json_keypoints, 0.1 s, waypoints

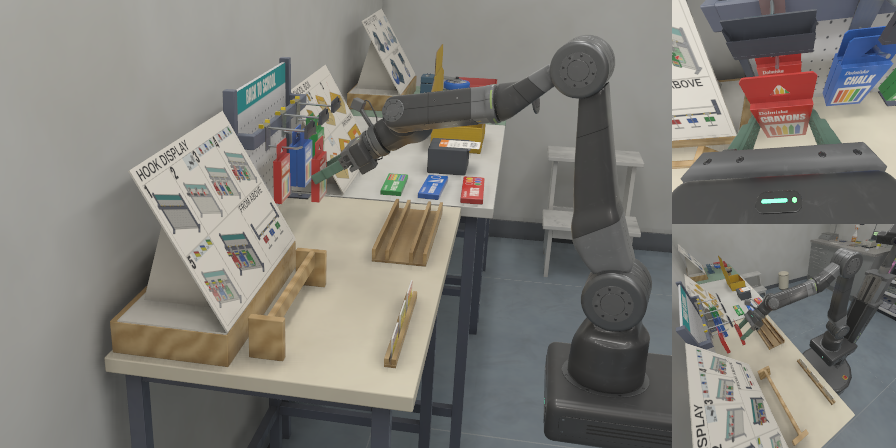R 674 -137 975, 84 2 -55, 2 -100 0, 69. Base. Camera 243 1537 1508, 22 -91 -35, -97 -24 1
{"arm": {"points": [574.1, -139.6, 1041.2, 673.5, -93.1, 975.6, 675.2, -181.5, 975.2]}, "base": [0.0, 0.0, 0.000]}

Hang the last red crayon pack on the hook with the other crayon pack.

{"arm": {"points": [575.2, -135.3, 1043.1, 674.5, -92.3, 976.9, 676.0, -174.7, 976.9]}, "base": [0.2, -0.4, 0.001]}
